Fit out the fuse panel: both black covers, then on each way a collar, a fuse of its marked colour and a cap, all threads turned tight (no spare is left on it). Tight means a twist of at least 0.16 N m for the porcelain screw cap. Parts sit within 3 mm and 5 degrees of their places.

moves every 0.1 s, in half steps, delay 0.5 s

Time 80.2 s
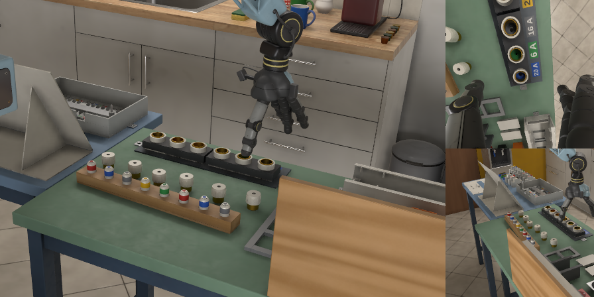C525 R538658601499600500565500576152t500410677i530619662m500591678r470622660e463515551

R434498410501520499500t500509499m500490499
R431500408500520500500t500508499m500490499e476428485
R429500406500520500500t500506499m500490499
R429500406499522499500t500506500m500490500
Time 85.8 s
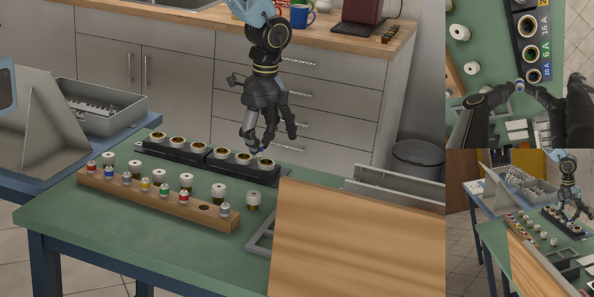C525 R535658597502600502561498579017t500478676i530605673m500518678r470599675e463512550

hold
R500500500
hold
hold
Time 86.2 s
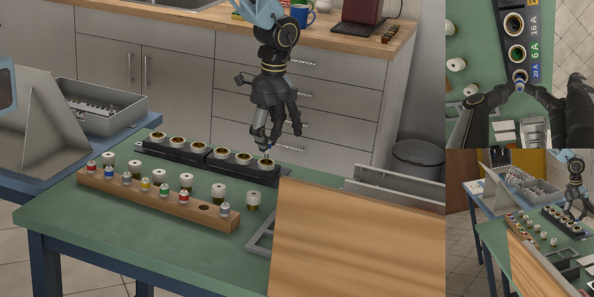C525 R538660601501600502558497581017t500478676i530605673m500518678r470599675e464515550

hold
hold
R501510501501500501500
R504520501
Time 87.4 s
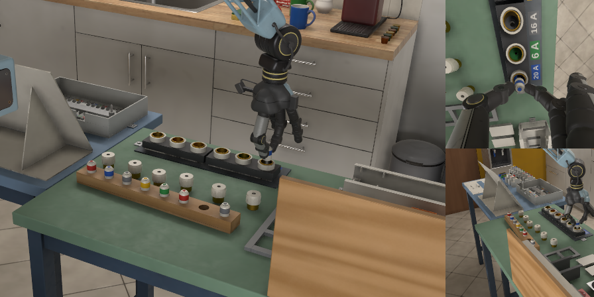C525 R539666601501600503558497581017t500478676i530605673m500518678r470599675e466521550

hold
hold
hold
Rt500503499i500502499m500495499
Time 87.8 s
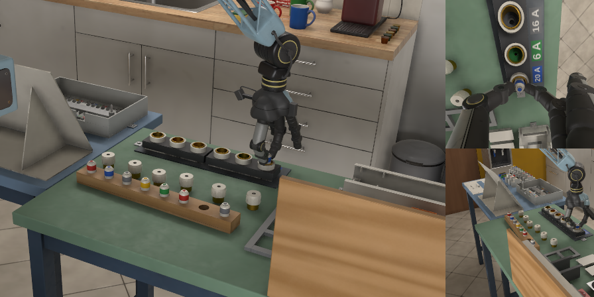C525 R539670602501600503558497581017t500478676i530605673m500519678r470599675e467523550

Rt500499500i500501500m500499500
Rm500501500
Rt500499500
Rt500499500m500501500
Rt500499500i500502499m500502500r500502499
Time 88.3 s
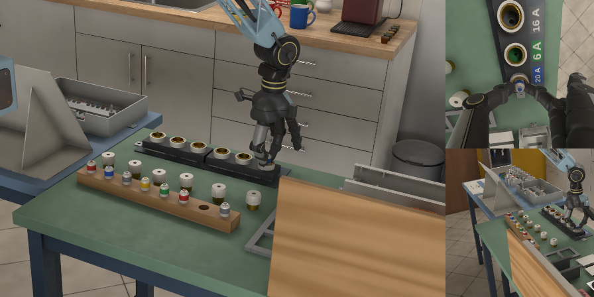C525 R539670602501600503558496581017t500478676i530605673m500519678r470599675e467523550

Rt500495500i500503498m500506500r500503498
Rt500493500i500509494m500509500r500514491
Rt500495500i500509494m500506500r500516490
Ri500509494r500516489
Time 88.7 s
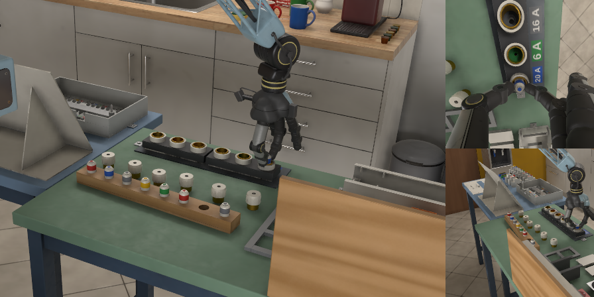C525 R539670602502600503558496581020t500477676i530604673m500520678r470599675e467523550

R500498500i500506495r500513490
R500482500i500506495r500509493
R497464497i500509493r500506495
R474456483i500508493
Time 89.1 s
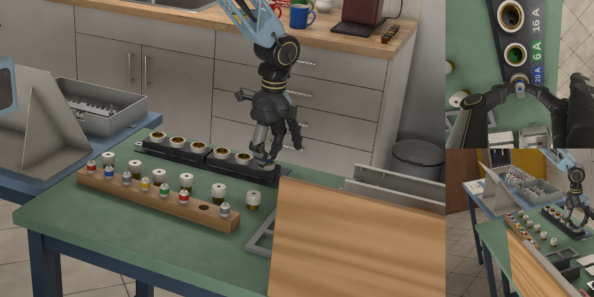C525 R539670602502600503558496581031t500472676i530610669m500526678r470607670e467523550

R444462465r500501499
R420478450e466418501
R410492441499498501500e465424499
R404500438
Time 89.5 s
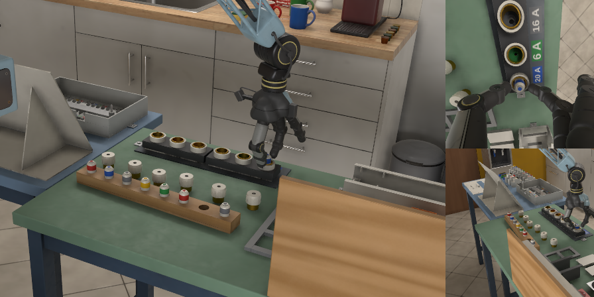C525 R539668602502600503558496581034t500471676i530618663m500528678r470623659e466520550

R403500439499498501500
R403500436
R403500436497498500500
R404500438
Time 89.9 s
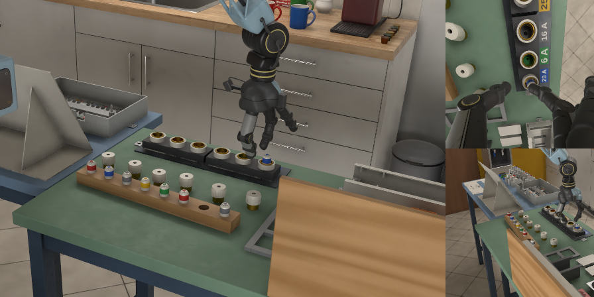C525 R527662594502600504558496581034t500471676i530624657m500528678r470624657e460503549

R403500439
R406500439
R413500443499498501500
R431500456
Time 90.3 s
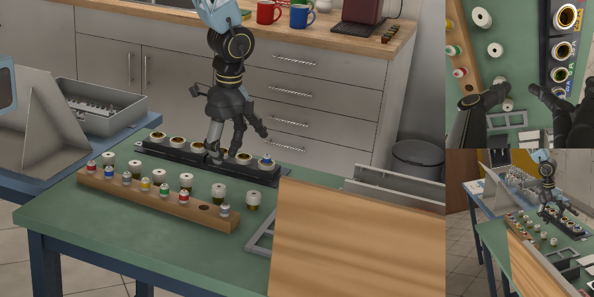C525 R506662581502600504557496582034t500471676i530624657m500528678r470624657e455490547

R451502470
R471500483
R486500492
hold
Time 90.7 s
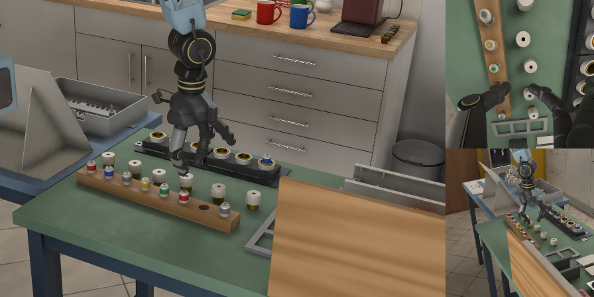C525 R486661568502600503556496583034t500470676i530624657m500528678r470624657e453482543

hold
R500500500
hold
hold
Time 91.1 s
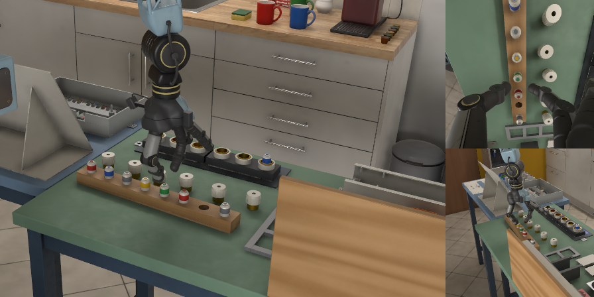C525 R477661563502600503556496583034t500470676i530624657m500528678r470624657e452480542

hold
R501512499
R500524500
R500530500
R500528500
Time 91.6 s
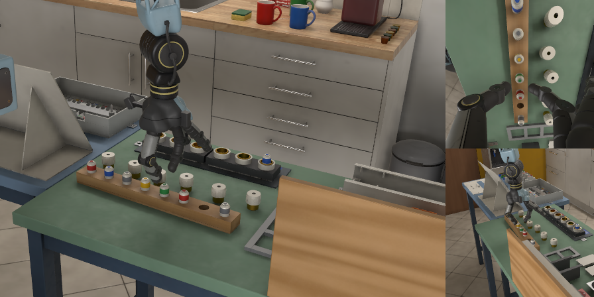C525 R476662562502600503556497583034t500470676i530624657m500528678r470624657e452480542

R499524499
R500522500
R500520500
R500518500t500502500m500498500
R500510500t500505500m500495500
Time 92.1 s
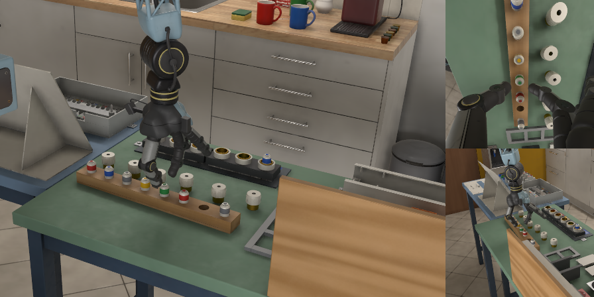C525 R476666562501600503556497583034t500470676i530624657m500528678r470624657e455485544

Rt500509500m500492500
Rt500511500m500490500
Rt500502499m500497499
Rt500504499i500496504m500493498r500496503
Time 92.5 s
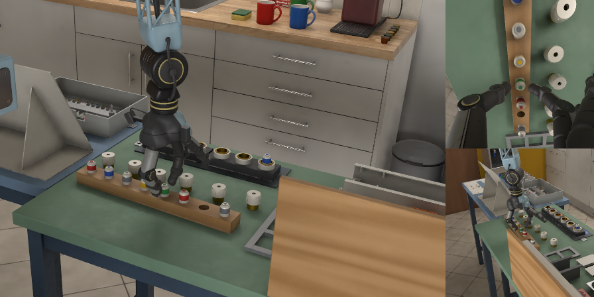C525 R476671562501600503556497583033t500471676i530624657m500527678r470624657e457489544

Rt500505498i500493506m500489496r500493506
R500498500t500506498i500493506m500490497r500492506
R500482500t500507498i500492506r500492506
R501462501i500492506m500491497r500492506
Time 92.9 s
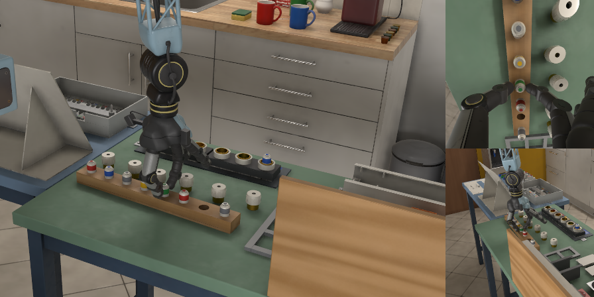C525 R476672562502600503556497583019t500478676i530624657m500521679r470624657e457489544

R510438510i500492506r500492505
R524428524i500492505r500492505
R550448549i500492505r500492505e462476510
R570480568500498500500i500492505r500492505
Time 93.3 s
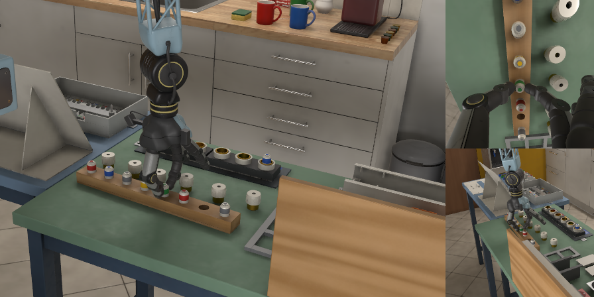C525 R476671562501600503556497583017t500478676i530617663m500519678r470616664e457488544

R582500579i500492504r500492505
R585500579499498499500r500492504
R580498578
R579500579501496499500i500496502
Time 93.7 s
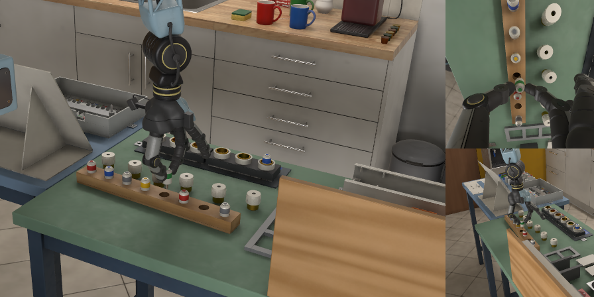C525 R480659565502600503556496583017t500479676i530608670m500519678r470607669e450479543

R582502579i500496502r500497501
R585500577
R579498574501498499500
R572500570e517564514
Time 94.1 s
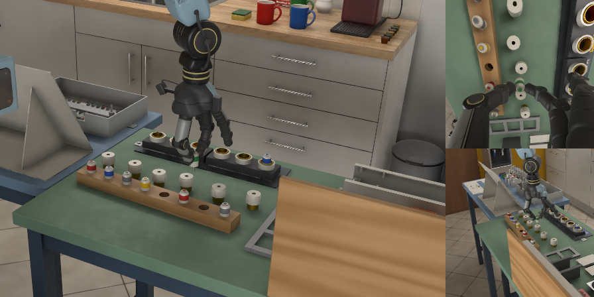C525 R499658584501600502555498584017t500479676i530599674m500519678r470597675e449488550

R555504553e514554511
R536506535e511538505
R517506517e507520501
R507506507e504512501
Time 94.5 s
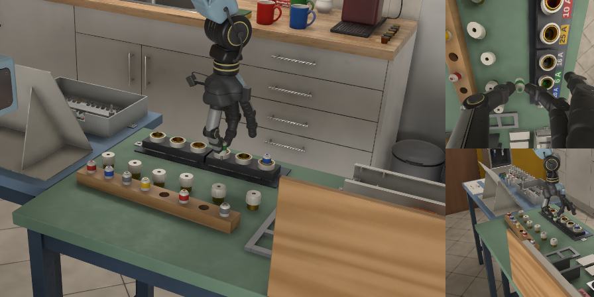C525 R516658600501600502553498585017t500479676i530595676m500519678r470594676e453501553

R503504503501498499500e503504500
hold
hold
hold
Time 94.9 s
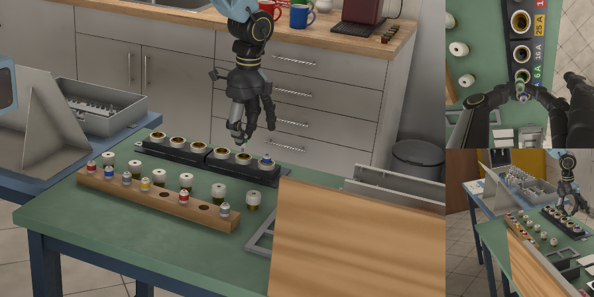C525 R524659608502600502553498585017t500479676i530595676m500519678r470594676e456511555

hold
R499510501501500501500
R497522503
R499530501
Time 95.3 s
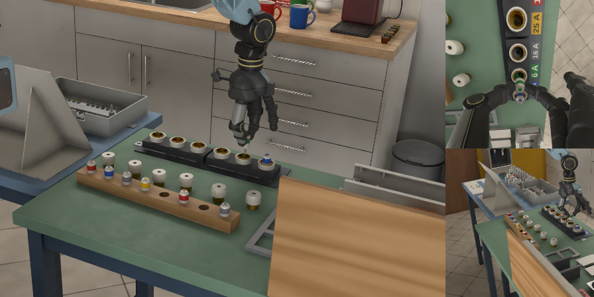C525 R525660608502600502552497585017t500479676i530595676m500519678r470594676e456511555

R500528500
R499524499
R500522497
R501520499
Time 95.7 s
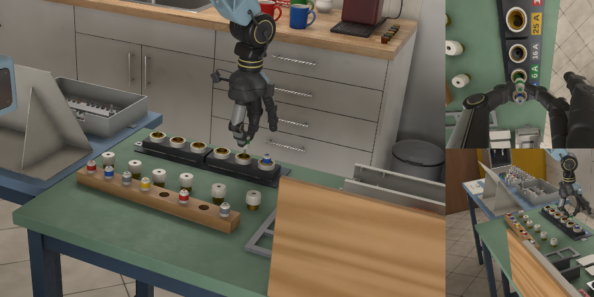C525 R525663609501600503552497585017t500479676i530595676m500519678r470594676e457513555

R500516500
R500508500
hold
hold
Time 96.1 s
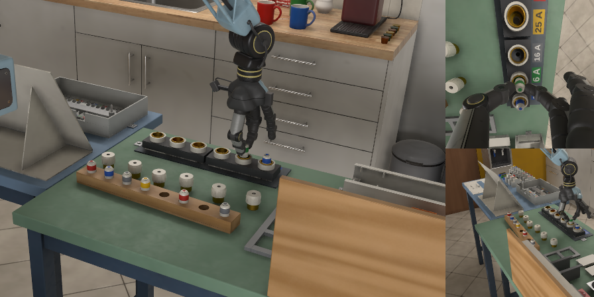C525 R525668609501600503552497585017t500479676i530595676m500519678r470594676e458517555

R500500500t500503499m500495499
Rt500499500m500499500
Rm500501500
Rt500499500
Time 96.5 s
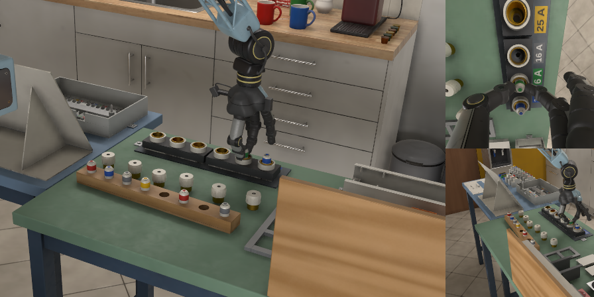C525 R525670609501600503552497585017t500479676i530595676m500519678r470594676e458519556

Rt500499500m500501500
Rt500499500
Rt500495500i500502499m500505500r500502499
Rt500494500i500515492m500506500r500515492
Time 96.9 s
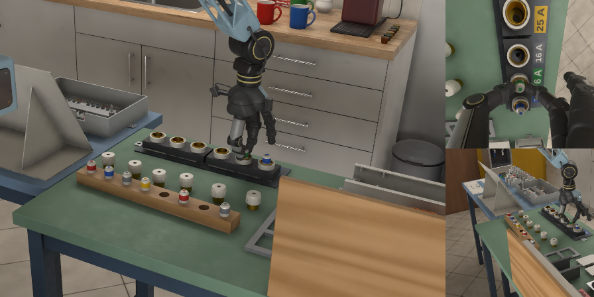C525 R525670609501600503552497585019t500478676i530595676m500520678r470594676e458519556

Ri500517491r500517491
Ri500516490r500517490
Rt500498500i500514490r500515490
Ri500511491r500513490
Ri500509492r500510492
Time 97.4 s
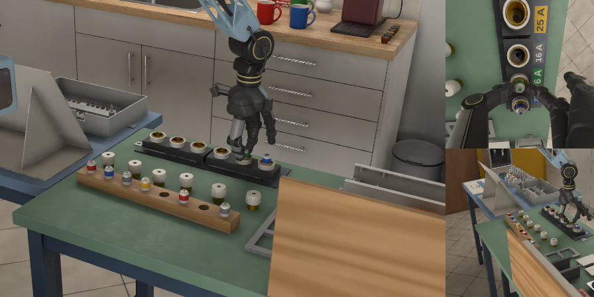C525 R525670609502600503552497585029t500473676i530603672m500526678r470602673e458519556

R500490500i500505495
R500472500i500504497
R497460483500496500500
R491458455500488500500
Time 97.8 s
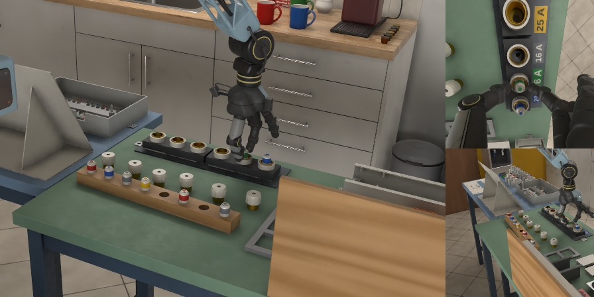C525 R525670609502600503552497585033t500471676i530619662m500527678r470619662e458519556

R485472424499480501500
R480486406499474501500e518434462
R479498396499470501500e525442457
R477500394500470500500
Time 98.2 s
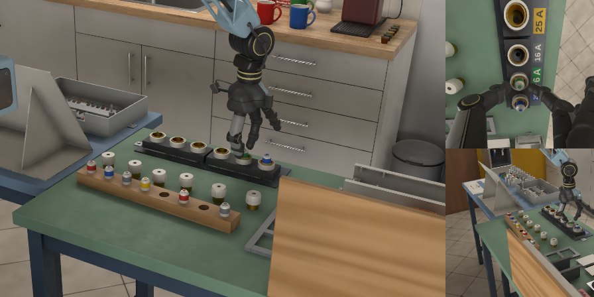C525 R524665608502600503551496586033t500470676i530625656m500527678r470624657e458514555

R480500391500470500500
R479502393499470501500
R479502393499470501500
R477502394499472501500
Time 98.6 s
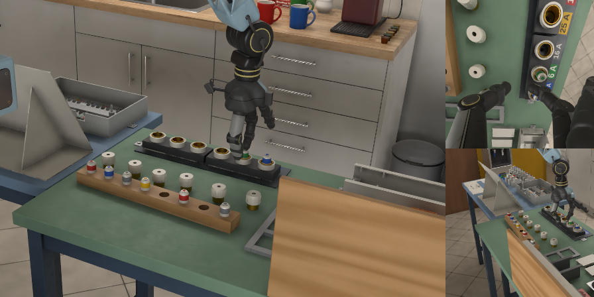C525 R520661587501600504532496595033t500470676i530625657m500527678r470624657e462500547

R480500397499472501500
R480500403499474501500
R483500422499478501500
R488500446500484500500
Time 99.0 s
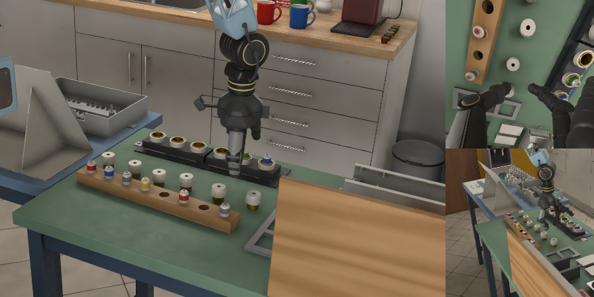C525 R515662564500600504510496599033t500470676i530625657m500527678r470624657e470490534

R494500469500492500500
R497500483497496500500
R497500492
hold
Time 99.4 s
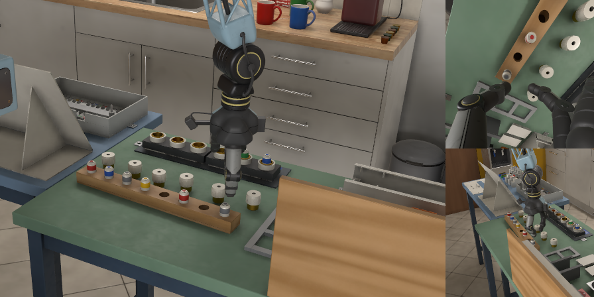C525 R512662547499600504494496600033t500470676i530625657m500527678r470624657e477484521

R501500499500500500500
hold
hold
hold
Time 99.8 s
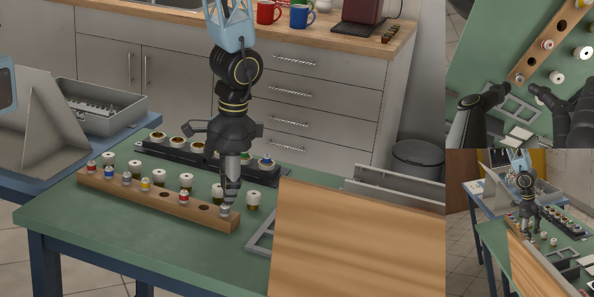C525 R510662543500600503489497599033t500470676i530625657m500527678r470624657e478483519

hold
hold
R499512501
R497524503
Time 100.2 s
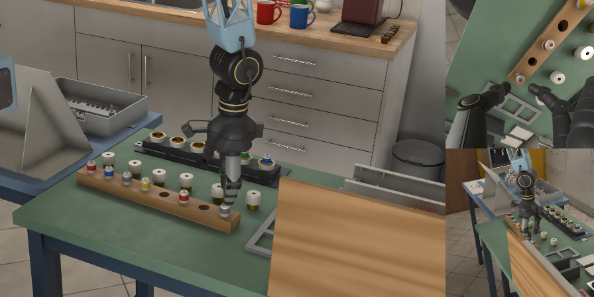C525 R511662543500600503489497599033t500470676i530625657m500527678r470624657e478483518

R497530503
R500528503
R499524501
R500522500
R500520500
R500518500t500502500m500497500
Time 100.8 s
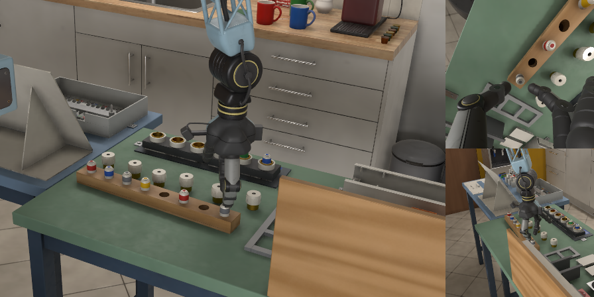C525 R510666543499600503489497599033t500470676i530625657m500527678r470624657e480487520

R500510500t500505500m500494500
R500504500t500509500m500491500
Rt500511500m500494500
Rt500505500m500494500
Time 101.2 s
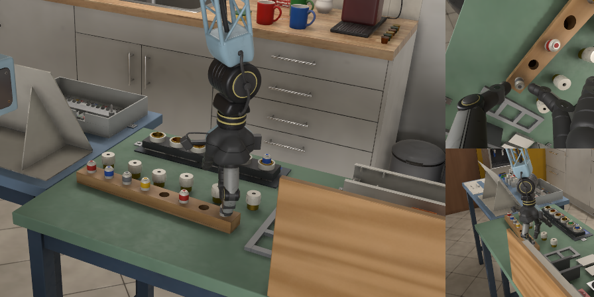C525 R510671543499600503489497599033t500470676i530625657m500527678r470624657e481491521

Rt500501500m500497499
Rt500502499i500498501m500491497r500498502
R500498500t500505497i500494505m500488495r500493506
R500484500t500507497i500491508
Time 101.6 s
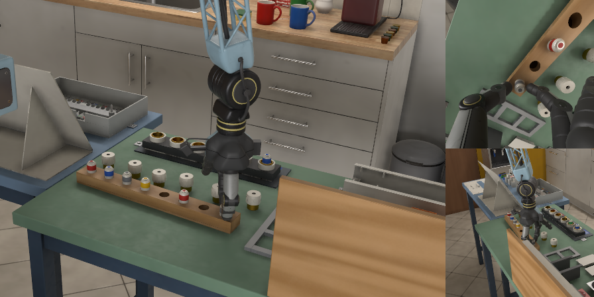C525 R510672543499600503489497599021t500476676i530625657m500521678r470624657e482492521

R499464501t500508497i500492506m500488496r500492506
R499438510500502500500i500494505r500492506
R499428524500504500500i500495504r500492506e460444506
R501448559500510500500i500493504m500489496r500492505e454468533
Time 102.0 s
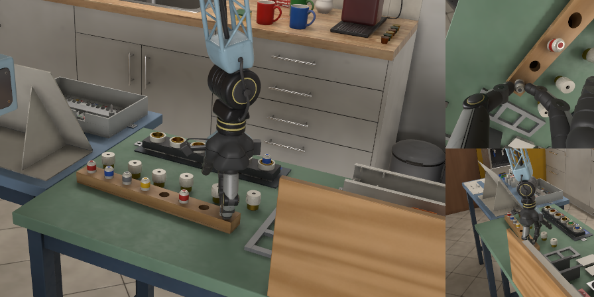C525 R510672543499600503489497599018t500478676i530620661m500519678r470622659e482492521

R500478589499516501500i500496503r500492505e456504557
R500498609499518501500i500499501r500493504e456522569
R502500610500516500500r500492504e456528569
R499498608501516499500
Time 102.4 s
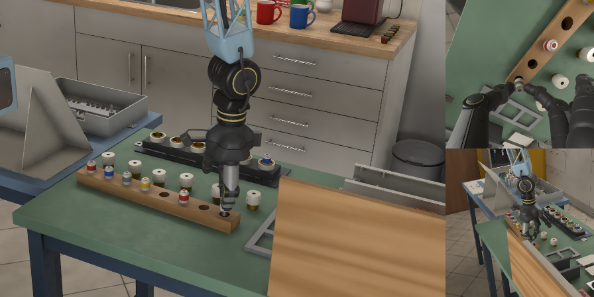C525 R510663545500600504490496599017t500478676i530612668m500518678r470614666e477483520

R500498606501516499500r500494503
R500500609500518500500r500494503
R502500607500518500500
R499500608501516499500
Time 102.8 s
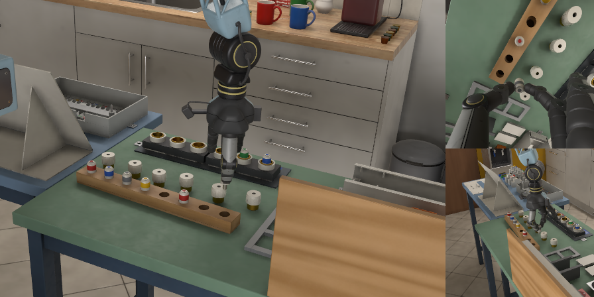C525 R511658563499600503501497600017t500478676i530606672m500518678r470604672e468486533

R500500606501516499500
R500498600501516499500
R501500588501514499500
R500504564503510500500
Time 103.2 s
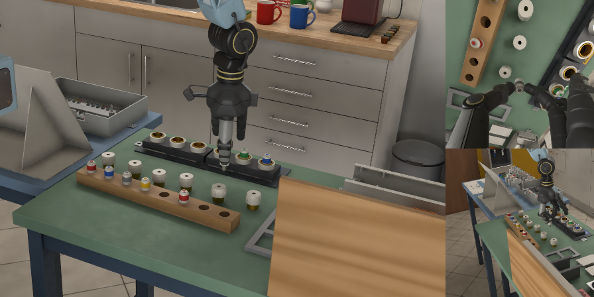C525 R511658586500600503514497599017t500478676i530606671m500518678r470597676e459494546

R501506540503506500500
R500508520
R499506510
hold
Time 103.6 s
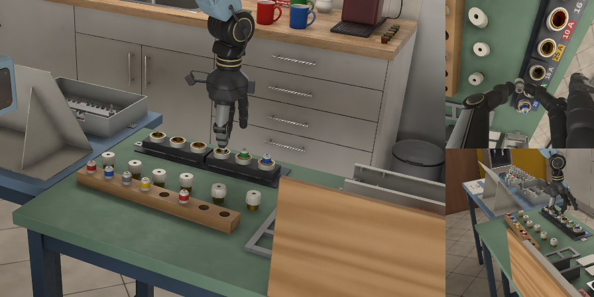C525 R511658609501600503527497596017t500478676i530606671m500518678r470595676e452503555

hold
R501500499500502500500
hold
hold
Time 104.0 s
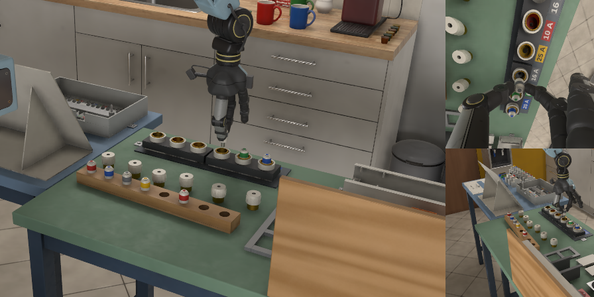C525 R511660615501600503529497596017t500478676i530606671m500518678r470595676e451508557

hold
R499510501
R497520503
R499528501e496524510
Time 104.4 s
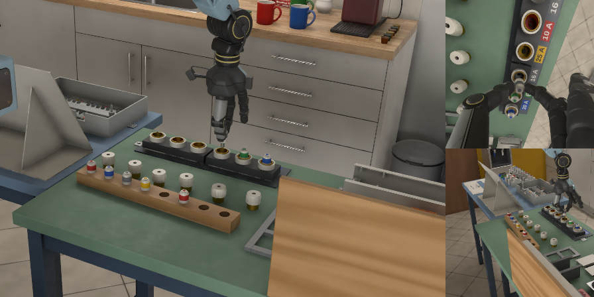C525 R511660615501600504530496595017t500478676i530606671m500518678r470595676e451508557

R500528500e499526510
R499526499
R501522499
R503518500
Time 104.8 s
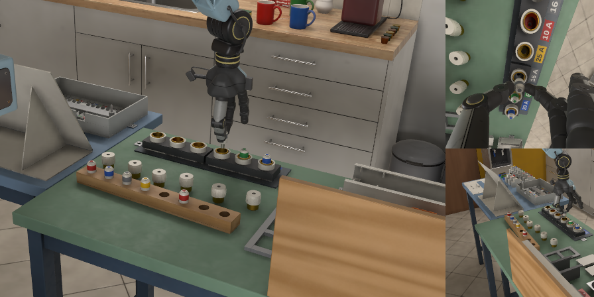C525 R511663616501600503530497595017t500478676i530606671m500518678r470595676e452510557

R500516500
hold
hold
R500500500
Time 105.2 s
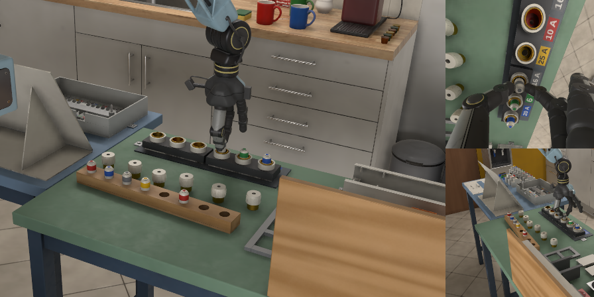C525 R511668616501600503530497595017t500478676i530606671m500518678r470595676e452514559

hold
Rt500506498i500501499m500492497
Rt500502499m500497499
Rt500499500i500501500m500501500
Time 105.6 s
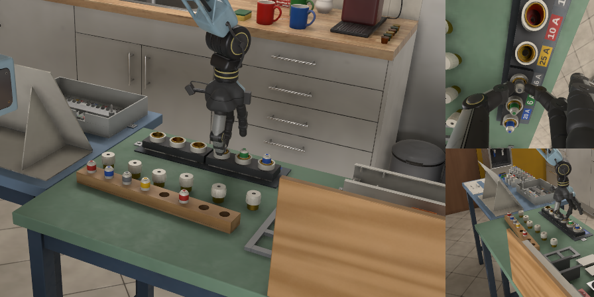C525 R511670616501600504530496595017t500478676i530606671m500518678r470595676e452516559

Ri500502499
Rt500499500
Rt500499500m500501500
Rt500497500m500503500
Rt500492500i500506496m500508500r500510495
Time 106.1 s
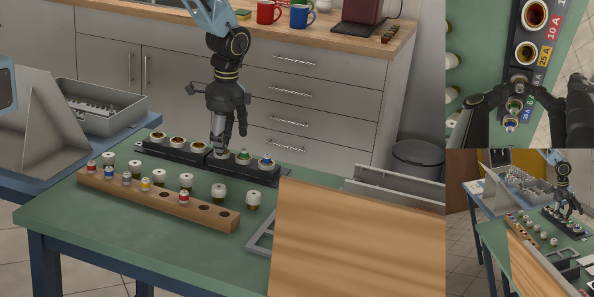C525 R511670616501600504530496595018t500478676i530604673m500519678r470595676e452516559

Rt500494500i500508494r500517491
Ri500514489m500505500r500519489
R500496500t500499500r500516489
R500482500i500509493r500512491
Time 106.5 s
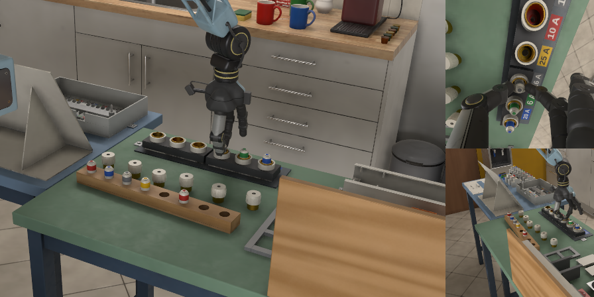C525 R511670616501600504530496595021t500476676i530606671m500521678r470595676e452516559

R497468497r500510492
R481460479i500505496
R463462461i500505496r500503497
R443476441i500505496m500499500
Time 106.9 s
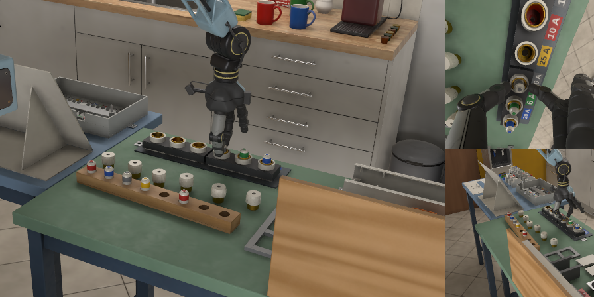C525 R511670616501600504530496595034t500470676i530613667m500528678r470612667e452516559

R432490429497502500500i500504496r500501499
R427500423i500503497r500504497
R425500422
R425500422r500502498
